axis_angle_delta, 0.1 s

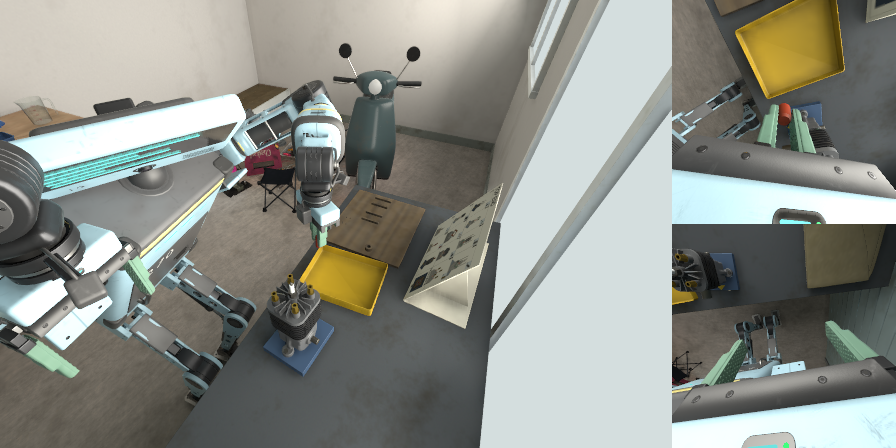R 336 -272 1125, 0 0 -100, 0 -100 0, 110. L 468 115 957, 0 0 -100, 80 -61 0, 17. Base. Camera 677 -371 1484, -24 70 -67, 95 33 0

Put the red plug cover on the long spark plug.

right position: 0.0 0.0 0.0; rotation: 0.98 -0.18 -0.04 0.1
left position: 0.4 -5.1 2.2; rotation: -0.03 0.03 -1.00 6.1; gripper: 0.9
base: 0.0 0.0 0.0
